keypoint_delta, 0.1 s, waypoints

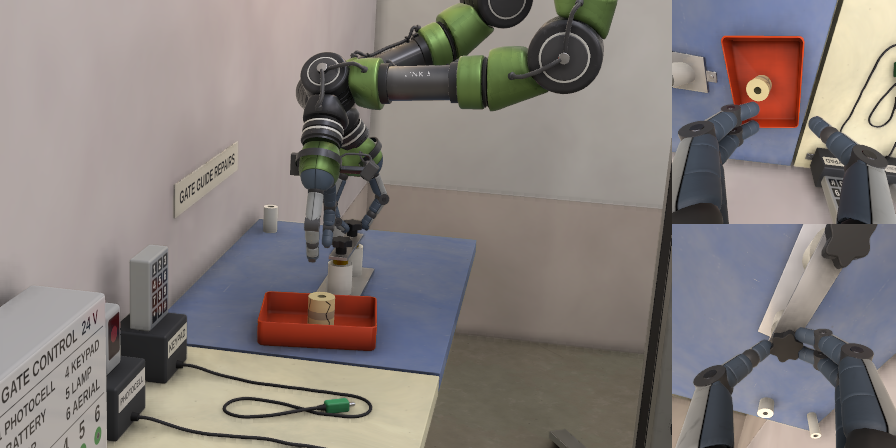R 54 532 1878, 0 100 0, -94 0 -35, 25, tips 0 -21 144, 12 21 146, -12 21 146. L -8 479 1572, 0 100 0, -12 0 -99, 55, tips 0 37 145, 12 -35 146, -12 -35 147. Base. Camera 633, 1 27 96, 100 -4 0

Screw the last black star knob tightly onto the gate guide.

R497500499486500471515500528t500530485i500476490m500476490 L500500500499500496500500504t500500500i500500500m500501500 B500500500
